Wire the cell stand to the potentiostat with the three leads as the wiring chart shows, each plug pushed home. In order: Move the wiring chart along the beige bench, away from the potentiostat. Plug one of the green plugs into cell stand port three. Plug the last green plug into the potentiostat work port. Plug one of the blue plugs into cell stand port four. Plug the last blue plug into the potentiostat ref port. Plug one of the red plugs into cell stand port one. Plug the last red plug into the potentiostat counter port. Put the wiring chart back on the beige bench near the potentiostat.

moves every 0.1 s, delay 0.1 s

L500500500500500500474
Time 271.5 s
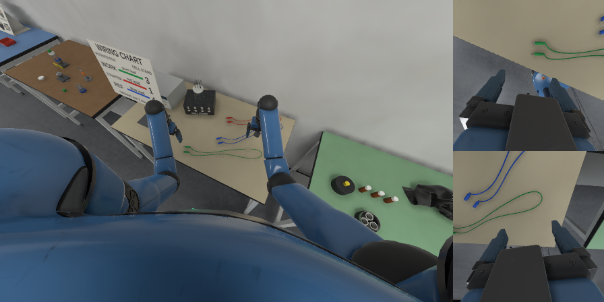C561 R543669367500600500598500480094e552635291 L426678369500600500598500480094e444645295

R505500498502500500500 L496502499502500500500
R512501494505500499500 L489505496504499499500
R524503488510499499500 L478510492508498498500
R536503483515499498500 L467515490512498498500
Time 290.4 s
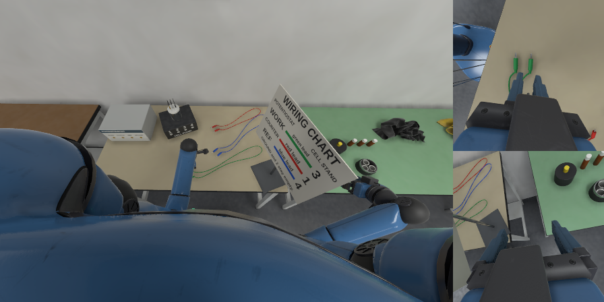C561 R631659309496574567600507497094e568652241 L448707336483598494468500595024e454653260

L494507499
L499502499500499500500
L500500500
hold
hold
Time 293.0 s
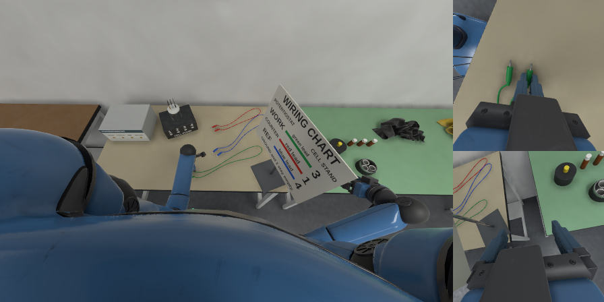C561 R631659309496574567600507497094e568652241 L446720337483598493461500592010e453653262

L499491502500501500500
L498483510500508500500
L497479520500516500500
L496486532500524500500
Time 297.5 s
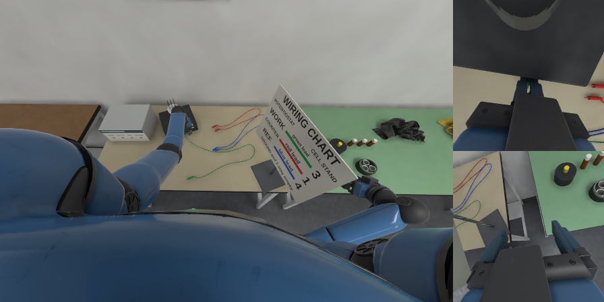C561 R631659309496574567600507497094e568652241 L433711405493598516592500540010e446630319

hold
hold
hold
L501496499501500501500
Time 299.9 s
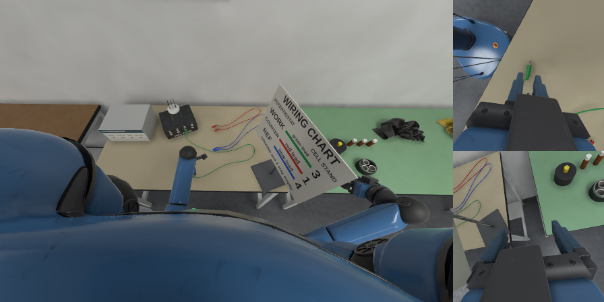C561 R631659309496574567600507497094e568652241 L449709327483598493461500592023e453652252

hold
L500504500
L500509500
L500515500
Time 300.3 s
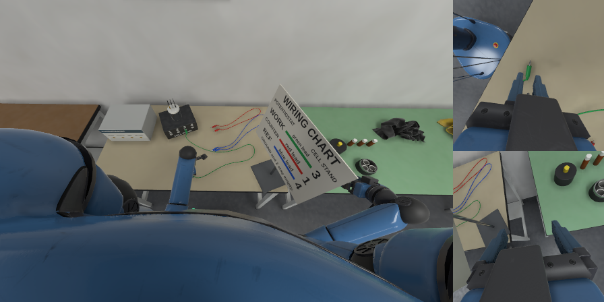C561 R631659309497574567600507497094e568652241 L449710327484598493461500592023e453652252

L500519501501499500500
L500518501
L500514500
L500510500
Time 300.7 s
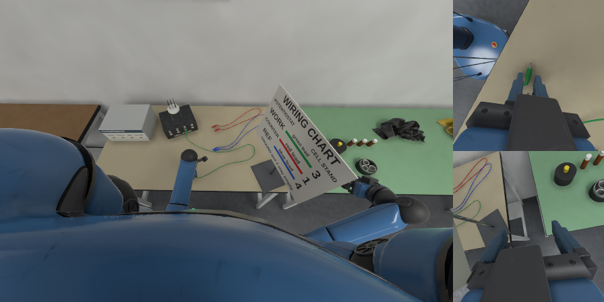C561 R631659309497574567600507497094e568652241 L449717327484598493460500592023e453652252

L500506500
L500503500
hold
hold
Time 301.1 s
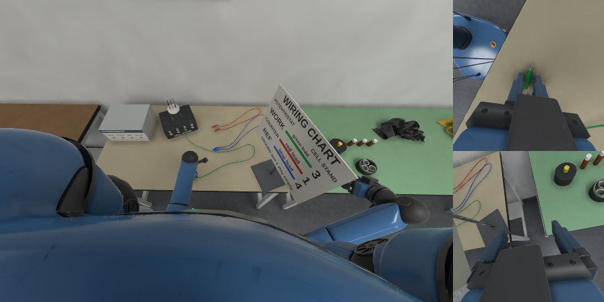C561 R631659309497574567600507497094e568652241 L449720327484598493460500592023e453652252

L500499500500500499476
hold
hold
hold
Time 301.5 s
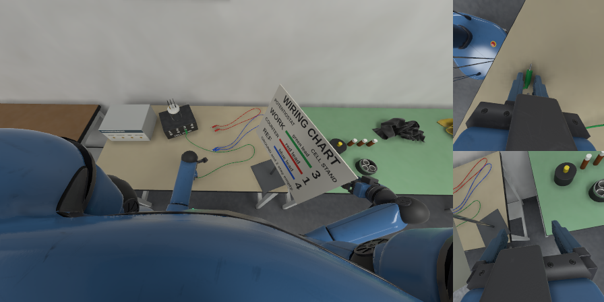C561 R631659309497574567600507497094e568652241 L449720328484599493460500592018e453652252

hold
hold
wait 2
R501496499502501500500 L500497500
R501489497505503500500 L500492500
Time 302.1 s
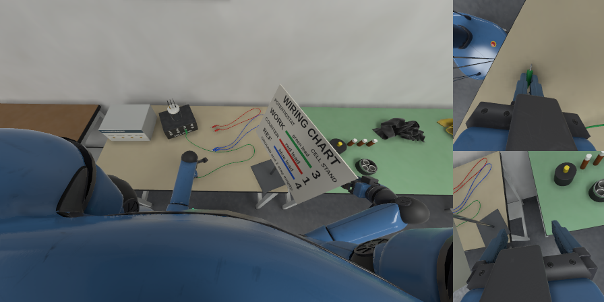C561 R631659309497574567600507497094e568652241 L449720327484599493460500592010e453652252

R502474492510505500500 L498484501500502500500
R503460486515507500500 L495480502500503500500
R504452480516507501500 L489484505500506500500
R504448476515507502500 L483491510500511501500
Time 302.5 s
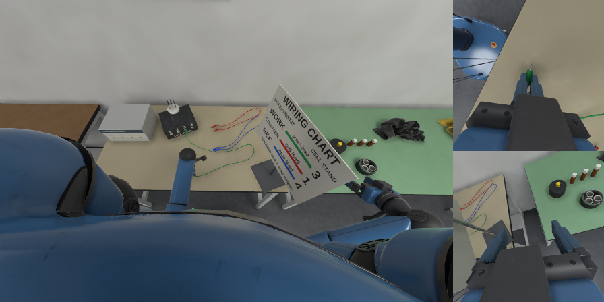C561 R632646304503562579599509490094e566652239 L448713328484599494464500593010e453652252

R503448474513507503500 L479496514500514501500
R503449474511506504500 L476499516500516500500
R502449473509505505500 L473499518500519500500
R502450471509505505500 L472498519500522501500
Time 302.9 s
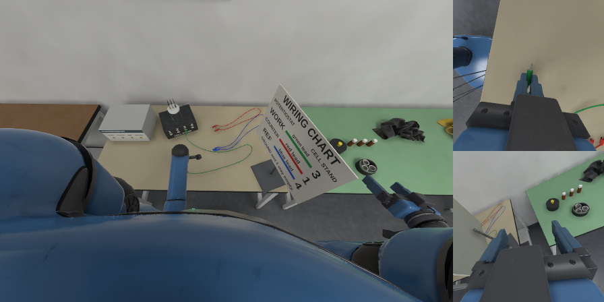C561 R634623292508546588597517482094e571652238 L438712334484599498486500599010e454653255

R502452471508505505500 L469497520500525501500
R501454472507504505500 L467497521500528500500
R501461476505503505500 L468498521500529500500
R501469481504502504500 L472499519500527500500
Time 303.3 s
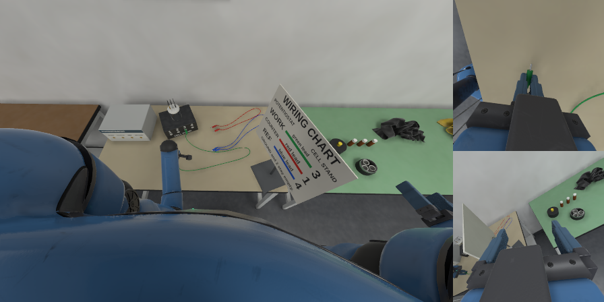C561 R635603280512537592594526477094e584649234 L424711344484599504525500597010e453653263

R501479487503501503500 L479499513501520501500
R500488492 L487500508501513501500
R500494496501500501500 L494500504500507500500
hold
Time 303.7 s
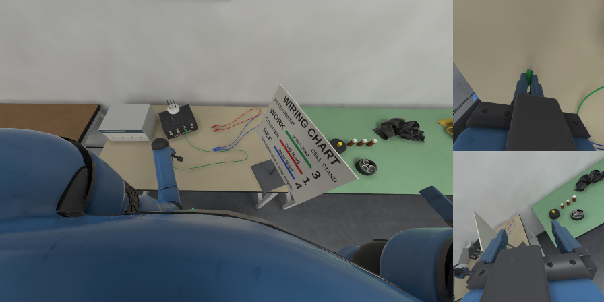C561 R635595275512535593592531477094e593646229 L416711349485599509551500586010e451652267

hold
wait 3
R501501501
hold
hold
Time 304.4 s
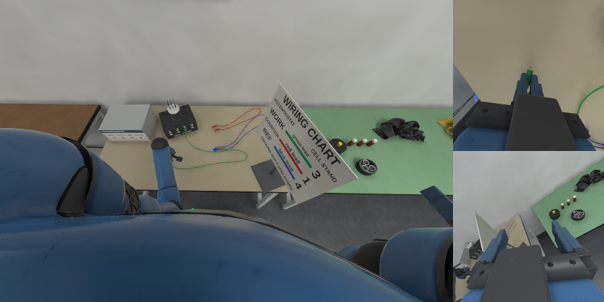C561 R635595275512534593592531477094e593646229 L416711349486599509551500586010e450652268

hold
B502503502
B506511506
B513523513
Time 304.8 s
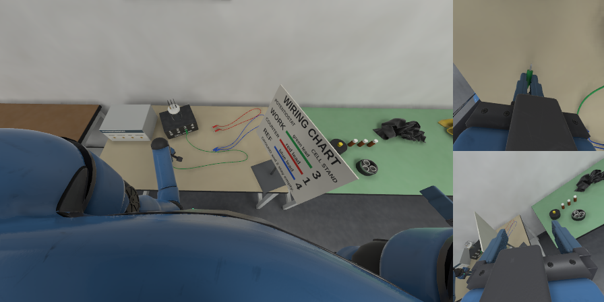C561 R635595275512534593592532477094e592646230 L415710349485598509551500586010e449652269

B519534519
B523543524
B527549527
B529552529
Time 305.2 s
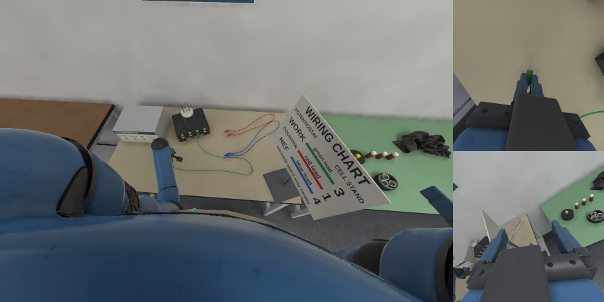C561 R635595275511534593592531477094e595646226 L415711349485598509551500586010e452652267

B528552530
B526550528
B524544525
B520536521
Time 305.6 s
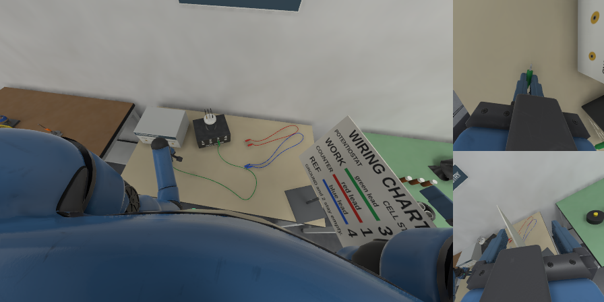C561 R635595275512534593592531477094e596646225 L416711348486599509551500586010e453652266

B514526515
B508514508
hold
hold
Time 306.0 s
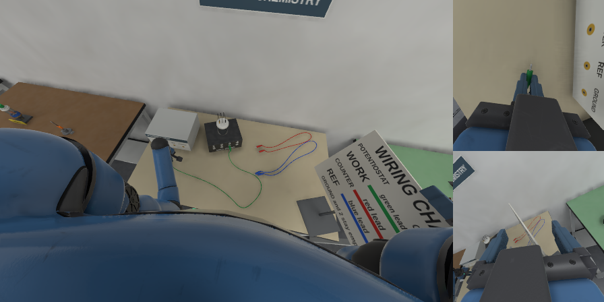C561 R636594275512535593592531477094e595646227 L416712348486599509551500586010e452652267

hold
hold
hold
hold
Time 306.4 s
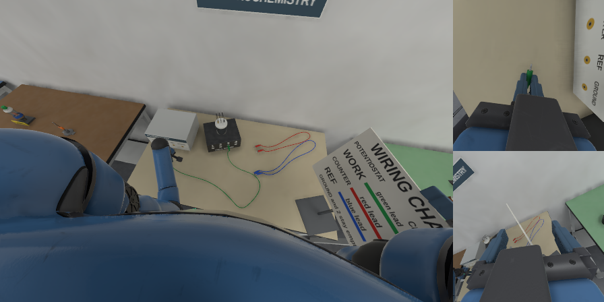C561 R635595275512534593592531477094e592646230 L415710349485598509551500586010e449652269

hold
hold
hold
hold
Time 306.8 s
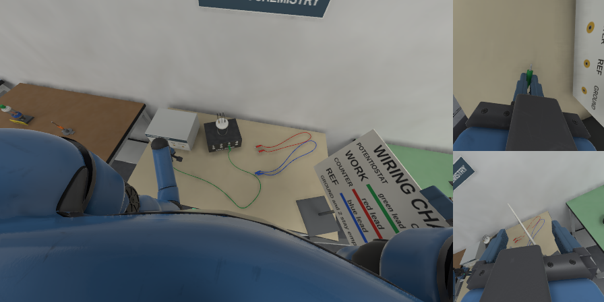C561 R635595275512534593592531477094e593646228 L416711349486599509551500586010e451652268

hold
L495501504500505500500
L489501508500512500500
L482500513500520500500
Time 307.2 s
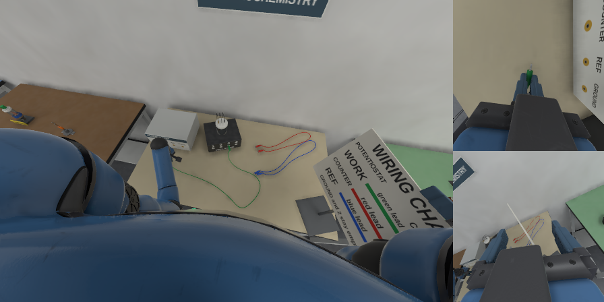C561 R635595275512534593592531477094e593646229 L413711350486599510559500581010e450652269

L476499517500527500500
L473500519500531500500
L471500521500533500500
L471499521500533500500
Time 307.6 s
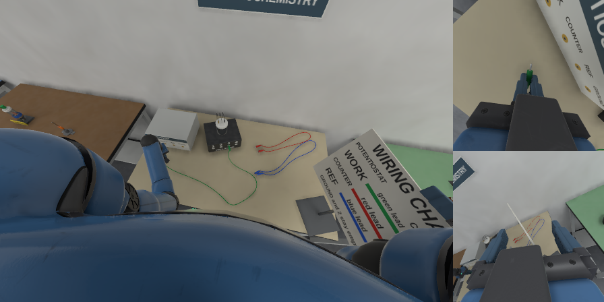C561 R635595275512534593592531477094e593646229 L403711357492599514585500552010e445651276

L470496521500533500500
L470489520501534501500
L472483519501533501500
L481492520500525500500
